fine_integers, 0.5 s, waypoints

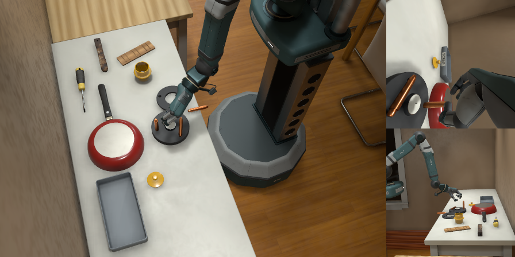R 581 167 97, 57 -22 -79, 61 76 22, 11, tips 18 29 106, 18 65 108, 6 44 74. Base. Camera 793 875 1293, -21 -46 -87, -92 39 2
58091,16722,9699,8995,23136,-41,1093,1756,2869,10616,1759,6547,10764,649,4377,7398,0,0,0

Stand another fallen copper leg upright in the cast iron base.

55964,16606,8632,15879,23534,3302,1108,1752,2838,10651,1717,6610,10731,648,4356,7379,-4,0,-3
